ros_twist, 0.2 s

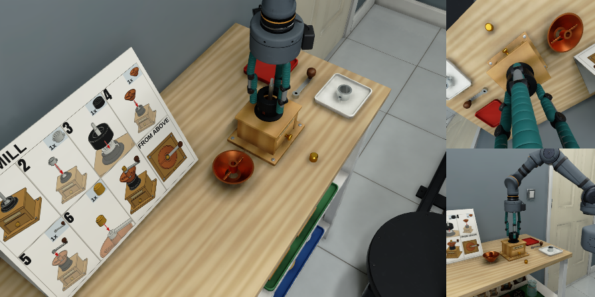R 544 235 129, -1 0 -100, -11 99 0, 57. Camera 220 864 864, 35 -49 -80, -82 -58 -1

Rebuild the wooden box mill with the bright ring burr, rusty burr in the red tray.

twist: {linear: {x: 0.002, y: 0.003, z: 0.136}, angular: {x: 0.00, y: 0.00, z: -0.26}}
gripper: {position: 0.048}
